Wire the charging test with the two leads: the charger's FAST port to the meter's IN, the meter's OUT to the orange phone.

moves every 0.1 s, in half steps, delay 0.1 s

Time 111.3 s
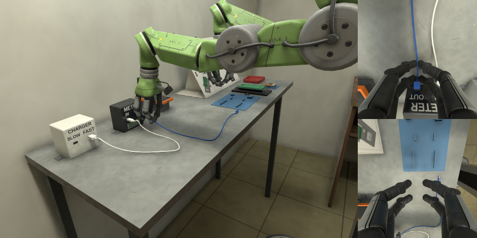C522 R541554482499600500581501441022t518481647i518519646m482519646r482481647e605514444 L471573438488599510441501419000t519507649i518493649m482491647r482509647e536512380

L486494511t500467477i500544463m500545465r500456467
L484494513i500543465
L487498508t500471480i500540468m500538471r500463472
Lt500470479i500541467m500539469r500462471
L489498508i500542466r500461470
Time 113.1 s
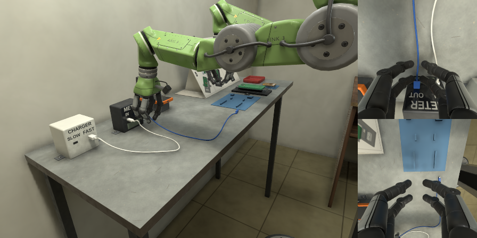C522 R541554483500600500581500441022t518481647i518519646m482519646r482481647e605514444 L470572438488599510441501419015t519515646i518485646m482487646r482513646e536512380

hold
Li500501500
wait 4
L502502500t500499500
L502506500t500495498i500509497m500509497r500491497
Lt500499500i500502500m500502500r500498500
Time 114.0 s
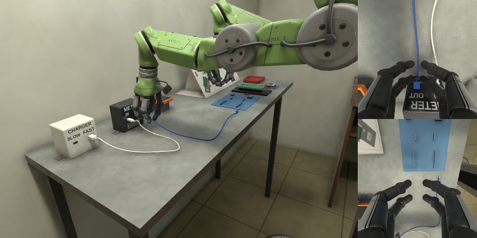C522 R541554482499600500581501441022t518481647i518519646m482519646r482481647e605514444 L471573438488599510441501419012t519514646i518486647m482486646r482514646e536512380

Lt500496499i500507498m500507498r500494498
L500498500t500489496i500515493m500515493r500485493
L496498503t500482491i500525486m500525486r500475486
L494496503t500488494i500517491m500519490r500480490
L491494506t500496499i500507497m500510496r500490496
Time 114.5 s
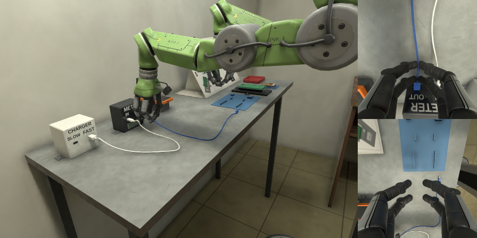C522 R542554482499600500581501441022t518481647i518519646m482519646r482481647e605514444 L470573438488599510441501419000t519506643i518496643m482492644r482508644e535512381

L489494508t500498500i500504499m500508497r500492497
L488492510t500498500
Li500504499m500507498r500493498
L489494508t500499500i500502500m500505499r500495499
Lt499500500i500501500m500504499r500496499
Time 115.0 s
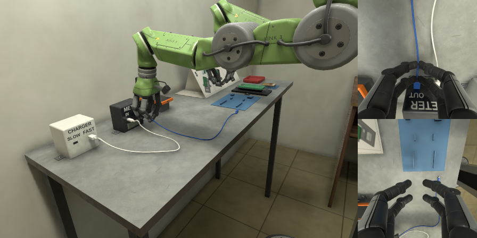C522 R542554482499600500581501441022t518481647i518519646m482519646r482481647e605514444 L470573439489599509441501419000t519507645i518495644m482492645r482508645e534511382

Li500500501m500503499r500497499
Lt500501500i500499500m500502500r500498500
Li500499500m500501500r500499500
Li500499500
hold
Li500499500m500500501r500500501
Lt500500501
Lt500501501i500499501
L495498505
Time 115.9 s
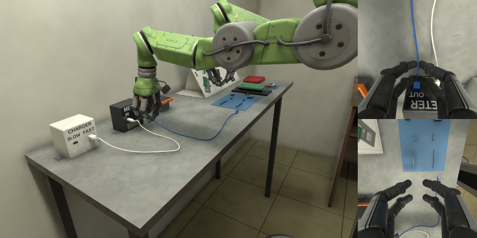C522 R542554482499600500581501441022t518481647i518519646m482519646r482481647e605514444 L470573439489599509441501419002t519510646i518492646m482491646r482509646e534511382

L498498500500500500500
L502500500
L506500497t500499500
Lt500501500i500497500m500497500r500503500
hold
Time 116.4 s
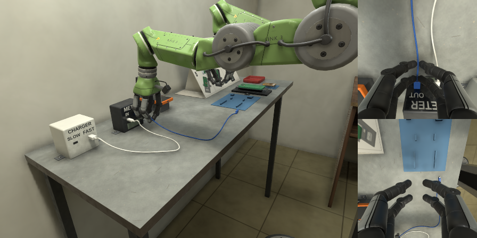C522 R541554483500600500581500441022t518481647i518519646m482519646r482481647e605514445 L470573439489599509441501419003t519510646i518491647m482491647r482509647e535512381

Li500498500m500497500
Lm500499500
hold
hold
R514510489500498500500t500501500i500499500m500499500r500501500 Lt500506500i500494500m500495500r500505500
R530522478500494500500 Lt500510500i500490500m500491500r500509500
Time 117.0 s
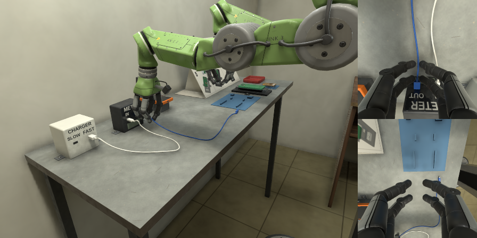C522 R542555482499600500581500441022t518481647i518519646m482519646r482481647e607514444 L470573438489599509441501419008t519512646i518488647m482488647r482512647e535512381

R549536466500490500500 Lm500491500r500509500
R561546458500486500500e558536463 Le498498502
R561548458500486498500 L504494497
R553542466500490498500 L504488497
R534530475500494500500 L507474493500504500500
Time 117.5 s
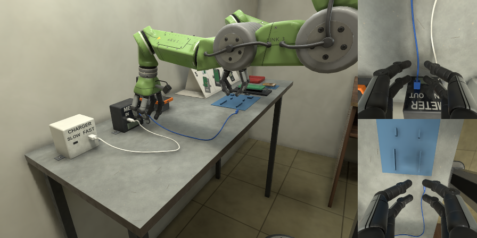C522 R557566472500600500587501450020t518482647i518518646m482518646r482482647e622522434 L471572438489599509441501419026t519521646i518479647m482479647r482521647e535511381

R520518486 L512458488498514500500
R509506494e506500497 L518446478494534501500e510492490
R506502497e498498500 L527442471490556500500
Re498498502 L536452463487576498500t500496499i500506498m500506498r500494498
L541464458486590499500t500499500i500501500m500502500r500498500
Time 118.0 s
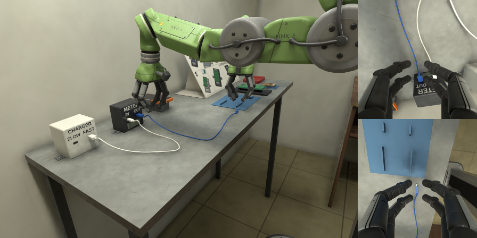C522 R559569471500600500587500451020t518482647i518518646m482518646r482482647e625523433 L476560433491599508418497442026t519521646i518479647m482479647r482521647e538509378

L545478457487596498500t500496499i500506498m500506498r500494498
L550488460487596496500t500501501i500498501m500499501r500501501
L552492462489596496500
L550492464491592496500m500497501r500503501
L542494472493576495500
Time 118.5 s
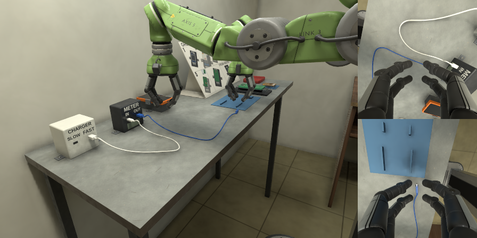C522 R559569471500600500587501451020t518482647i518518646m482518646r482482647e625523433 L489555423497600503404496527022t519519647i518481646m482482646r482518646e546510371

L533498480493556495500
L520498488495532497500
L509500496497514496500
L502500500500504498500
hold
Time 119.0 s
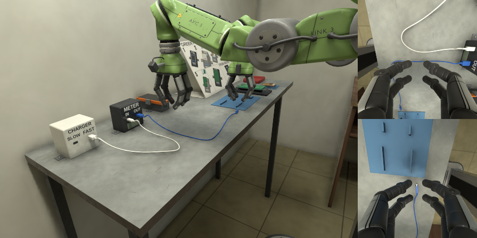C522 R559569471500600500587501451020t518482647i518518646m482518646r482482647e625523433 L494554419500600500420500560023t519520647i518480647m482480646r482520646e549511369

L502498498
hold
hold
hold
R500508500502500498500
R500520500504500497500
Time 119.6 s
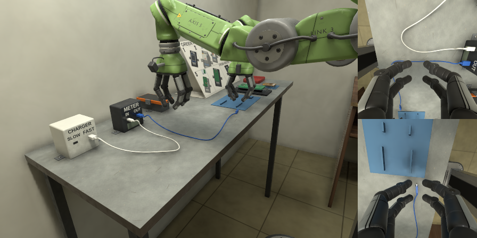C522 R559570471500600501587500451020t518482647i518518646m482518646r482482647e625523433 L494554419500600500420500560023t519520647i518480647m482480646r482520646e549511369

R500534498506500497500
R500540500507500497500t500503500i500498500m500498500r500503500
R500538500506500497500t500505500i500496500m500496500r500506500
R500530498504500499500i500496500m500496500
R502520498t500505500i500496500m500496500r500506500
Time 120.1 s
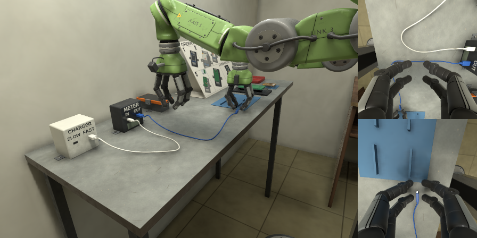C522 R559579471503600505587500451014t518485647i518516646m482516646r482485647e625527433 L494554419500600500420500560023t519520647i518480647m482480646r482520646e549511369

R502510500t500505500i500495500m500495500r500506500
R502502500t500505500r500506500
Rt500505500i500495500m500495500r500506500
Rt500505500i500495500m500499500r500501499
Rt500504500i500495500m500500499
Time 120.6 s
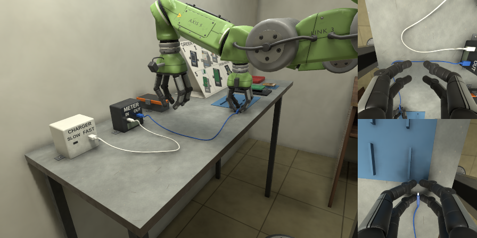C522 R559580471503600506587500451002t518492647i518511647m482512647r482492648e625528432 L494554419500600500420500560023t519520647i518480647m482480646r482520646e549511369

Ri500495500m500500499r500500499
Ri500494500
R502498500t500511494i500483492m500482493r500518492
R500490500t500522486i500469479m500467481r500533480
R498470500502500502500t500530479i500460467m500458470r500542468
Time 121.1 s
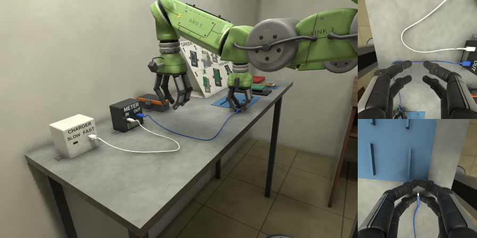C522 R559580471503600506587500451000t518496646i518506646m482510646r482493646e625528433 L494554419500600500420500560023t519520647i518480647m482480646r482520646e549511369

R496452499505500507500i500461469 L502498502
R483446497514502520500r500540469 L504496511500500498500
R469452498524504532500 L507492527501500496500
R453464501535506544500 L511486557502498491500
R439476501541506553500t500522485i500468477m500465478r500534477 L514482585502498487500
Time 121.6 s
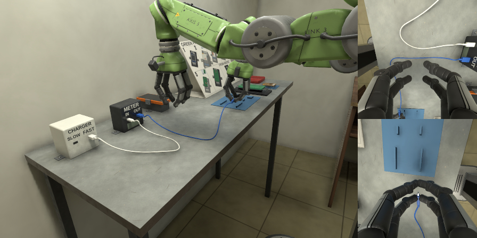C522 R553568471485597520584523451000t518497645i518506646m482510646r482494646e629528431 L495553424503600500420502559023t519520647i518480647m482480646r482520646e548509371

R431482503542506559500t500516490i500476485m500473485r500526484 L518480605503500485500
R429484503540506562500t500509494i500486492m500482492r500518491 L521478612505500483500
R427484503540504564500t500501498i500496497m500492497r500508496 L525480609505498483500
R429484501540502564500t500498500i500501500m500496499r500504499e527514505 L526486597505498483500e467484571
R433486500538502562500e518500507 L531498578505498483500e476498557
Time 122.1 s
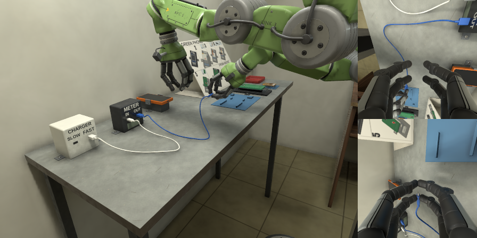C522 R533562473442562553552578466000t518495645i518507645m482511646r482492646e643537430 L500549452518598502420514559023t519520647i518480647m482480646r482520646e537499389

R437490500535500557500r500505498 L531508559503498485500
R452494495526498542500t500505497i500492496m500488495r500513494 L525510536504498489500
R469498496517498527500t500517490i500476485m500472484r500529483 L518508519
R486498499509498515500t500526482i500464472m500459471r500541470 L509504506504500497500
Rt500520486i500471479m500465477r500535476
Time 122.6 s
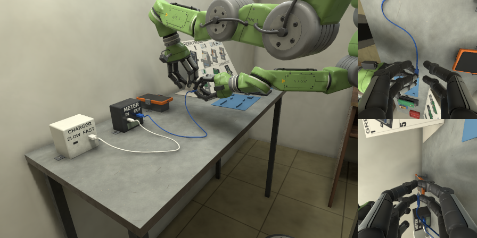C522 R519559474425521563517598487000t518496644i518506644m482510646r482494646e643541433 L507550465529596504422521558023t519520647i518480647m482480646r482520646e534498399

Rt500513492i500480488m500473485r500526484
Rt500506496i500489495m500482492r500517491
Rt500499500i500499500m500491497r500508497
R500500498t500496501i500504502m500496499r500504499
Ri500504501r500504498
Rm500495498
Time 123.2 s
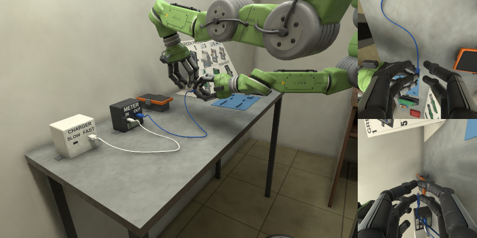C522 R519559474425521563516598487000t518494644i518507645m482511647r482492647e643541433 L507551465529596505422521559023t519520647i518480647m482480646r482520646e533498399

Rt500511495i500485492m500479490r500521489
Rt500523486i500469479m500465477r500535476
Rt500527482i500464472m500458469r500541468
Rt500520487i500472480m500464476r500535475
Rt500513492i500480488m500472484r500527483
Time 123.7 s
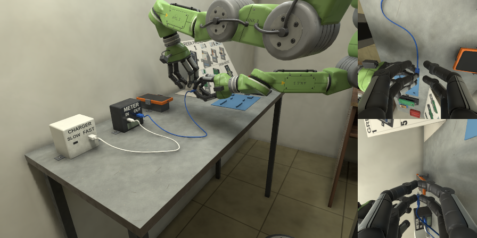C522 R519559474425521563517598487000t518497642i518506643m482510646r482494646e643541433 L507550465529596505422521559023t519520647i518480647m482480646r482520646e534498399

Rt500506497i500489495m500481491r500519491
Rt500499500i500499500m500491496r500509496
Rt500495502i500505503m500496499r500504499 L502504498
Rt500496501 L504512499
Ri500503501r500505498 L506522501502502498500
Rt500511495i500485492m500479490r500521489 L509532502
